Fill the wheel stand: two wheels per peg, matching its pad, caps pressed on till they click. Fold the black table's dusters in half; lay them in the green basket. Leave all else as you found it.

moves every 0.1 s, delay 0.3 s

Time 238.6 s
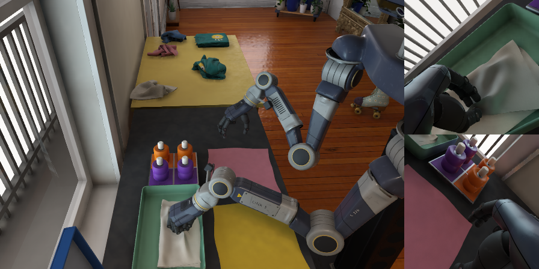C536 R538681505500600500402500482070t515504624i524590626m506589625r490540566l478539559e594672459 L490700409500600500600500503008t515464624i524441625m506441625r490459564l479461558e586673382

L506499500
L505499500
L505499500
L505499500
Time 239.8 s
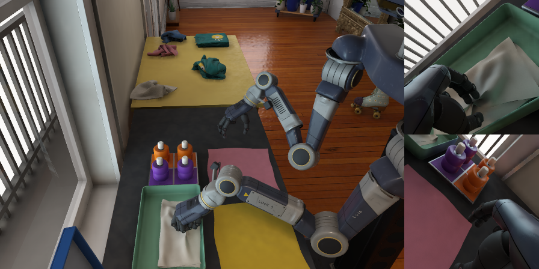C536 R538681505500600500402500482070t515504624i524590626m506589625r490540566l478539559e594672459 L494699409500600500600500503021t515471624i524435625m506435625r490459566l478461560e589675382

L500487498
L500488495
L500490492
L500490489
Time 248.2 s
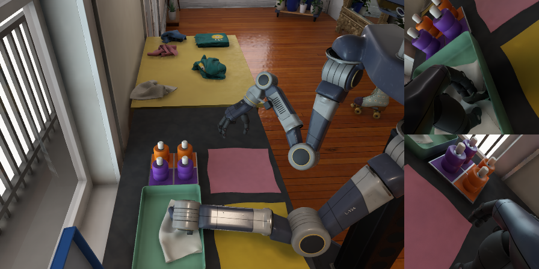C536 R538681505500600500402500482070t515504624i524590626m506589625r490540566l478539559e594672459 L494702408500600501515501401018t517464621i523430625m506432623r490459561l479461555e569660373

Lr499499500l500499500
Lt500503501m501500501r500500502l500500501
Lr500500503l500500502
Lt499503501i501500501m500499501r500500503l501501503
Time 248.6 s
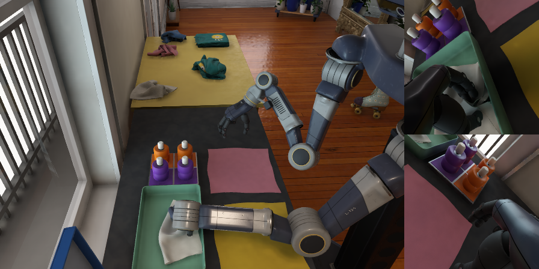C536 R538681505500600500402500482070t515504624i524590626m506589625r490540566l478539559e594672459 L494702408500600501515501401022t516470623i523431625m506435624r490459558l479460553e569660373

Lr500500503
Ll500501502
Li500501500m501500500r500501502l500500502
hold
L502499500t500501500i500499500m500499500r500500502
L502495500t500505500i500497500m500495500r500500502l500500501
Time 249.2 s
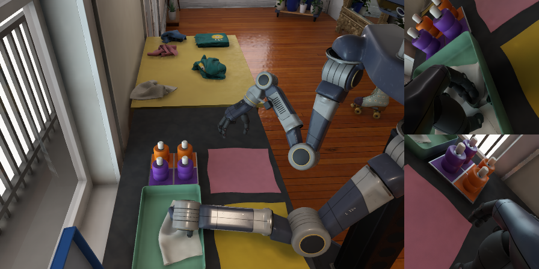C536 R538681505500600500402500482070t515504624i524590626m506589625r490540566l478539559e594672459 L494702408500600501515501401024t515472624i524432625m506435625r490459563l479461557e569660373

L501492500t500507500i500495500m500492500r500500502l500500502
L500489500t500507500i500495500m500492500
L500489500r500500501
L500490500
L500490500
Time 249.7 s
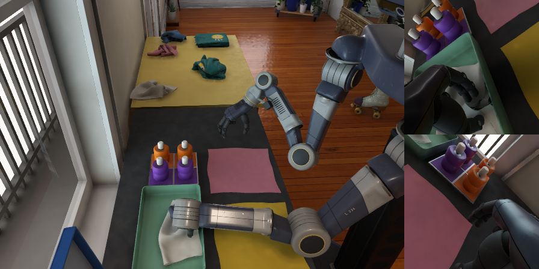C536 R538681505500600500402500482070t515504624i524590626m506589625r490540566l478539559e594672459 L494700408500600500515500401034t515478624i524428625m507429625r490460565l478461559e569660373

L501490500
L501490500
L501491500
L500494500
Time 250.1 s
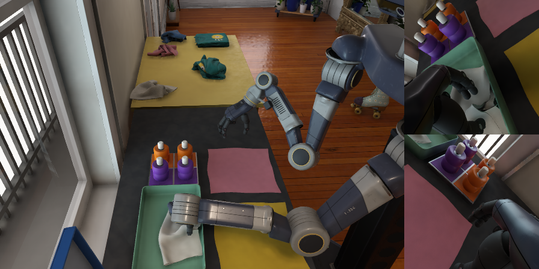C536 R538681505500600500402500482070t515504624i524590626m506589625r490540566l478539559e594672459 L494695408500600500515500401040t515481624i524426625m506426625r490460566l478460560e568659373

L500497500
hold
hold
R500499494t500507500i500495500m500494500 L501499498500498501500t500495500i500505500m500505500
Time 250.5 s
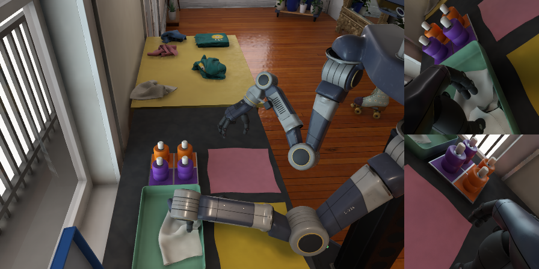C536 R538681505500600500402500482070t515504624i524590626m506589625r490540566l478539559e594672459 L493692408500600500515500401040t515481624i524426625m506426625r490460566l478460560e567658373

R498498487t500513500i500489500m500488500 L501499497500496501500
R495497480t500512500i500489500m500488500 L501498494500493500500i500505500
R493496474t500511500i500489500m500488500 L500498492500491500500t500496500i500504500m500504500
R492495467t500510500i500488500m500488500 L500498491500489500500i500503500
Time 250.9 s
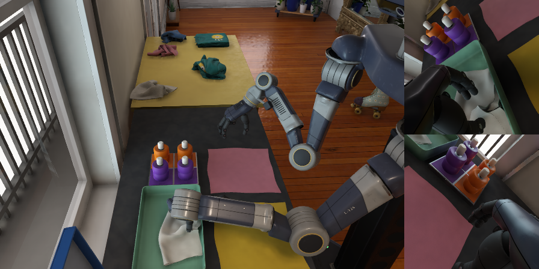C536 R538680502500600500402500482059t515510624i524585626m506584625r490540566l478539559e595672457 L493692408500600500518500402033t515477624i524429625m506429625r490460566l478460560e568659373

R491495462t500509500i500489500m500490500e515496484 L500497491500487500500t501493499i500504499m500503499r500500499l500500499
R490495460t500504500i500494500m500495500e514495483 L500497490500486500500t500498500i500501500m500501500r499500500l500501500
R490495460t500503500i500497500m500498500e513495486 L500496489500486500500t501494499i500504499m500504499r500500499l501500499
R490495461t500501500i500498500m500499500e511494487 L500497490500487500500t500502501i500499501m500499501r500500501l501500501
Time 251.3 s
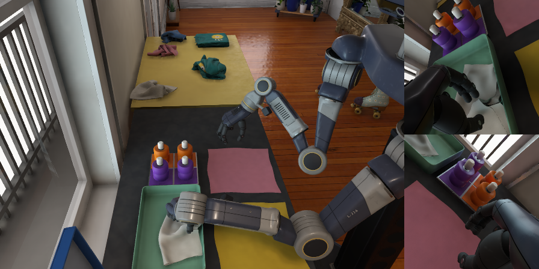C536 R534679488500600500402500482031t515523624i524570626m506569625r490540566l478539559e601672452 L493691404500600500534500406024t515473624i524434625m506433625r490460566l478460559e571662371

R490495461t501508498i499494499m500495499r500500498l500501499e509494487 L499497490500487500500m500499501
R490495460t500502499i500498499m500499499r499500500l501500500e508493487 L500497490500486500500
R490494460t500501500i500501500m500501500e506492487 L500496490499486500500
R490494461r500500501l500500501e504492487 L500497490499487500500
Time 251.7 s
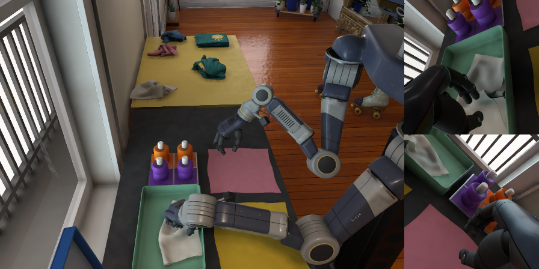C536 R528677471500600500402500482024t515527624i524565626m506566625r490540566l478539559e606669446 L492690399500600501553500415023t515471624i524434626m506434625r490460566l479461560e575665371

R489496462t500499501e502491488 L500497490500487500500
R485498464500499500500e498490489 L499497490500487500500
R480501468500498501500e493490490 L499497491500487500500
R475505474499497501500 L500496491500486500500
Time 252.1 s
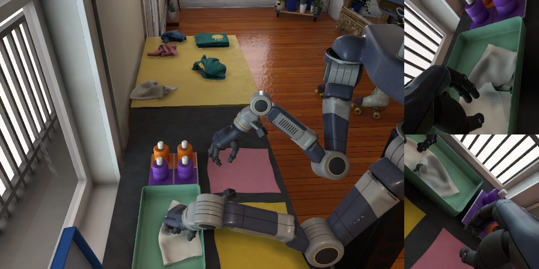C536 R523675453500600500402500482023t515528624i524566625m506566625r490540566l478539560e608666440 L492689394500600500570500428024t515473625i524434626m506433626r490460566l479461560e578667371

R472507479499497500500 L500496490500486500500
R470509484500496500500 L499497490499487500500
R469510488500495501500 L499497490499487500500
R468511490499495501500 L500496491500487500500
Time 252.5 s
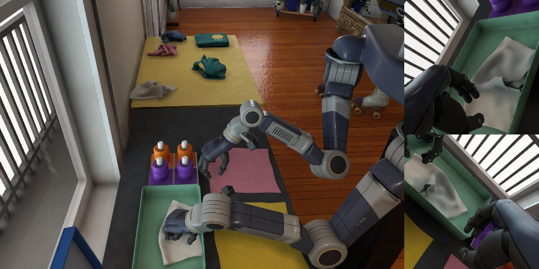C536 R512676441501600500402501478024t515528624i524566625m506566625r490540566l478539560e603661436 L491688390500600501583500444024t515473625i524434626m506433626r490460566l479461560e580669371

R469511490499496501500e477489500 L500497492500487500500
R472510491500496501500e479488500 L500497493500489500500
R477508492500497501500 L501497494500491500500
R483506495499498501500 L501498495499493500500
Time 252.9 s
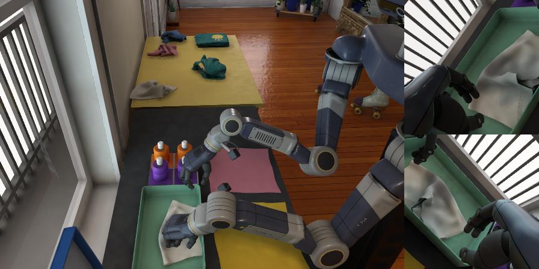C536 R497681435501600500404501471024t515528624i524566625m506566625r490540566l478539560e593657436 L490687385500600500593500462024t515473625i524434626m506433626r490460566l479461560e582670371

R489504497499498501500 L500499497499495500500
R495502499
R499500501
hold
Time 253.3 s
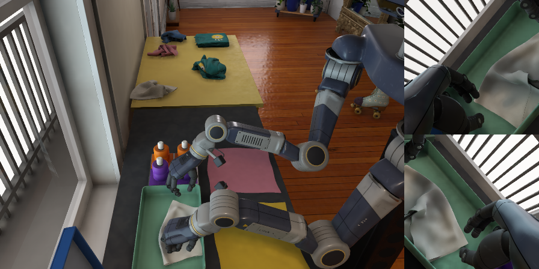C536 R489684432500600500405500467024t515528624i524566625m506566625r490540566l478539560e587653437 L490686382500600500596500473024t515473625i524434626m506433626r490460566l479461560e582670372

hold
hold
hold
L501499501
L501499502
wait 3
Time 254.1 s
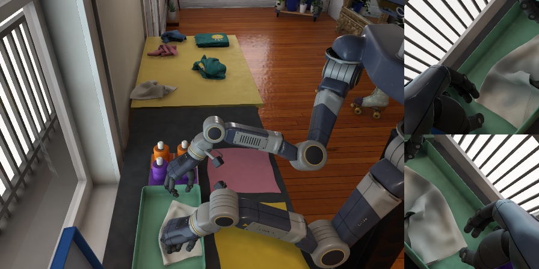C536 R488685432500600500405500467024t515528624i524566625m506566625r490540566l478539560e587653437 L490686382500600500596500473024t515473625i524434626m506433626r490460566l479461560e582670372

R503504500501500499500 L503503503
R505508499501499498500 L504507505500501498500
R506512497501498497500 L505510507499502497500
R506514496501498496500 L505512508499502496500
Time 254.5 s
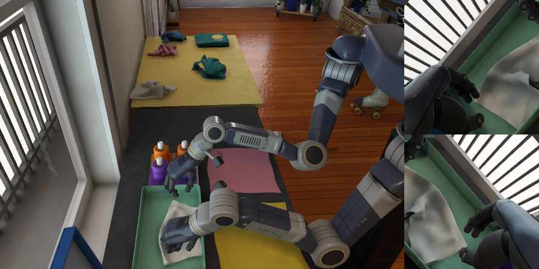C536 R489685432500600500405500467024t515528624i524566625m506566625r490540566l478539560e587654437 L490687383500600500596500473024t515473625i524434626m506433626r490460566l479461560e583671372

R506515496501498496500 L506514509499502496500
R506514496501498496500 L506513508499502496500e501501498
R506512497501498497500 L505510507499502497500
R505508498501499498500 L504506505499501498500
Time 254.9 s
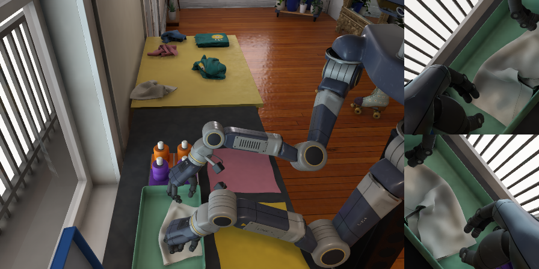C536 R491692431506600502407506465024t515528624i524566625m506566625r490540566l478539560e587655438 L492692386506600499595494471024t515473625i524434626m506433626r490460566l479461560e583671373

R503504499 L503503503
hold
hold
hold
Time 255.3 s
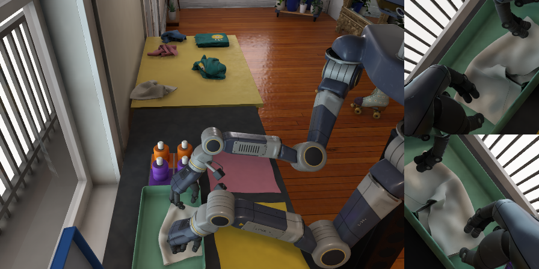C536 R493696429509600504408510463024t515528624i524566625m506566625r490540566l478539560e587655439 L494696388510600497595490469024t515473625i524434626m506433626r490460566l479461560e584672373

R501502501 L501502501
R501504501 L501505501
R501506501 L501506501
R500506501 L500505501
R501506501 L501506501
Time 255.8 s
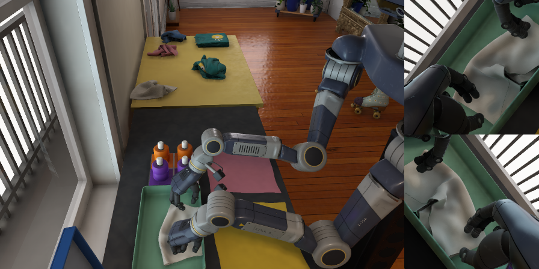C536 R493697429509600504408510463024t515528624i524566625m506566625r490540566l478539560e587656439 L494697388509600497595490469024t515473625i524434626m506433626r490460566l479461560e584672373

R501505501 L501506501
R501505500 L501505501
R501505501 L501505501
R501503501
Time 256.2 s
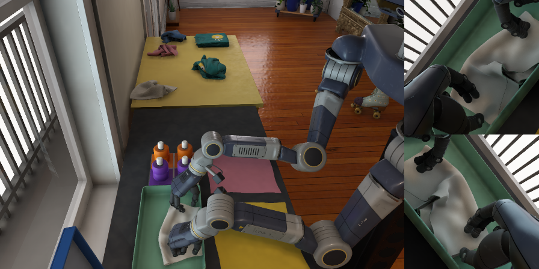C536 R493700429509600504408510463024t515528624i524566625m506566625r490540566l478539560e588657440 L494700388509600497595490469024t515473625i524434626m506433626r490460566l479461560e585672373

hold
L501501500
Li500500499
hold
R498500502500498500500 L499501499500501500500i500499499
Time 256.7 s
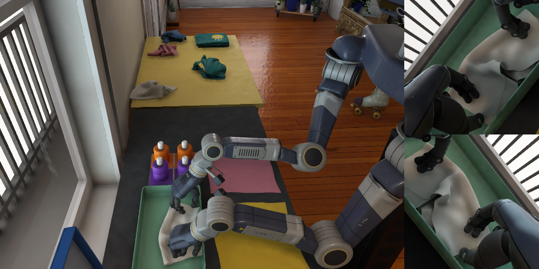C536 R493701429509600503408510463024t515528624i524566625m506566625r490540566l478539560e588657440 L494701388509600497595491469024t515473625i524434626m506434625r490460566l479461560e586673373

R495500503500496500500m501500501 L498501498500503500500i500499500
R494500504500495500500 L497500497500503499500
R494500504500496500500e491494501 L496500497500503499500i500500501
R494500504500496500500 L496500497500504500500
R495500503500496500500i501501500 L496500497500503500500
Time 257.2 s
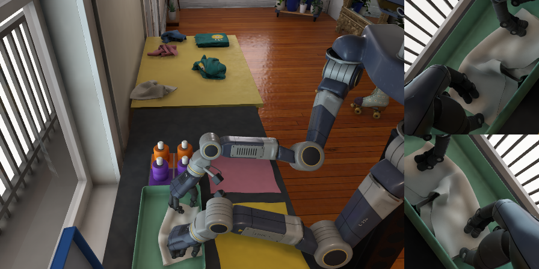C536 R491701430509600504409510459023t515527624i523566625m507565625r490540566l478539560e585656441 L493701387509600497594490466024t515473625i524434625m506435625r490460566l479461560e584672372

R495500503500496500500m499502500 L497500497499503500500m500498501
R494500504500495500500i500502500 L497500497499503500500
R494500504500495500500 L496500497500503500500i500499500
R494500504500496500500m500502501 L496501497500503500500i500498500m500497501
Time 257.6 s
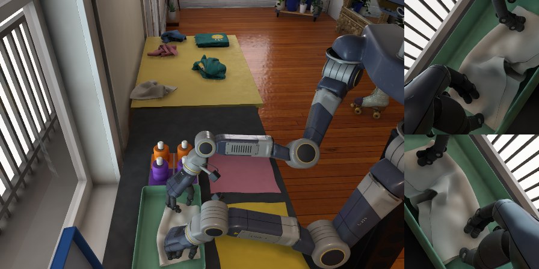C536 R488701432509600505412510453023t515527624i524566625m507565625r490540566l478539560e582654442 L491701386509599496592490461023t515473625i523435625m506435625r490460566l479461560e582670372

R494500503500496500500 L497501498500503500500
R495500503500496500500 L497500498500503500500
R497500502 L498500498500502500500
Li501499501
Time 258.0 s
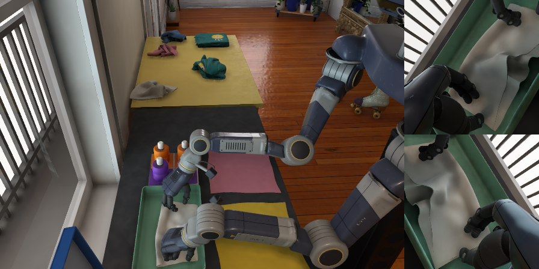C536 R485701433509599505416510447024t515527624i524567625m506566625r490540566l478539560e578653444 L489701385509599496590490457024t515473625i523434625m506434625r490460566l479461560e580669371

hold
hold
R499501502500498500500 L500501500500502500500i500499500
R496501503500495500500i500499500 L498501499500503500500
R495500503500495500500 L497501498500504500500
